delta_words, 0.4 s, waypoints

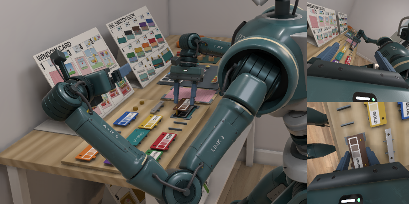R 81 597 1480, -14 92 -36, -93 0 37, 48. L -131 341 1027, 31 7 95, 90 -33 -27, 110. Base. Camera 652, -2 37 93, 100 5 0

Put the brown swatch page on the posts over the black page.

R down 19 close 6 B500500500
